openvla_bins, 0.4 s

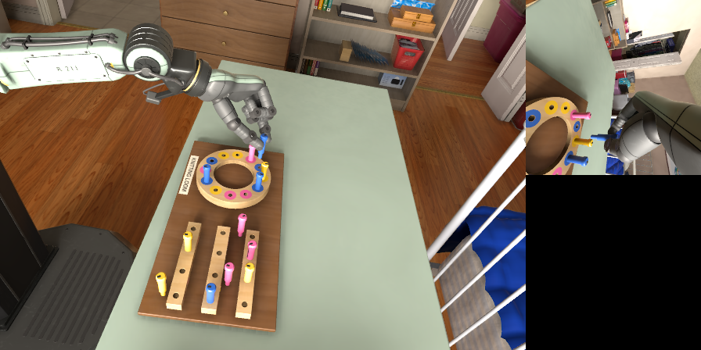R -3 -74 725, 50 82 27, 62 -56 56, 0, tips 19 43 148, 22 69 150, 8 54 77, -14 51 68. Camera 582, 13 -70 -70

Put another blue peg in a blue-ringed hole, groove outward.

128 137 153 127 154 152 0 128 128 128 128 128 128 128 128 128 128 128 128
